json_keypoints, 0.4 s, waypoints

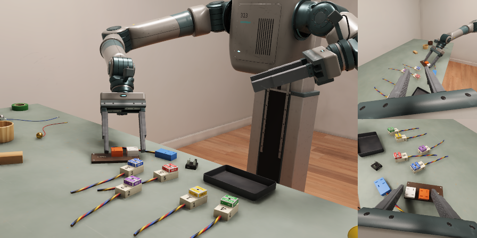R 701 26 29, 31 56 -77, 87 -49 0, 89. L 561 343 252, 58 -72 -38, -75 -65 8, 48. Camera 1268 854 376, -66 -71 -25, -74 67 5
{"right": {"points": [663.9, -41.8, 121.0, 653.6, 52.2, 29.3, 748.7, -0.7, 29.0]}, "left": {"points": [491.0, 428.8, 297.7, 535.5, 320.6, 254.4, 586.6, 364.9, 249.2]}}

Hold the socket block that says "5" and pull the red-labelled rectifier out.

{"right": {"points": [645.7, -33.2, 168.7, 642.5, 61.9, 77.6, 733.7, 2.6, 77.4]}, "left": {"points": [535.1, 371.8, 274.5, 582.2, 280.5, 203.8, 622.3, 334.2, 193.7]}}
